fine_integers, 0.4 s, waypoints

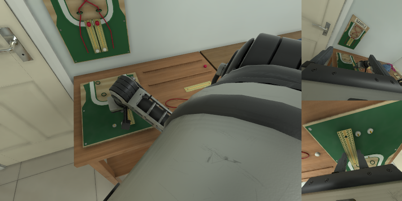R 373 -265 859, 32 -21 -92, 55 84 0, 30. L 398 93 1147, 55 -83 -7, -78 -54 32, 110. Base. Head -52 52. Camera 87 -59 1343, 38 -48 -79, -78 -62 0
37267,-26530,85868,7902,26482,-1551,3047,39849,9329,114690,17367,-5914,13521,11000,0,0,0,-9025,9072

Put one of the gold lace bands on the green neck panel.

38753,-25381,85562,7899,26486,-1553,2516,39847,9325,114689,17368,-5914,13520,11000,-7,0,-2,-9007,9062
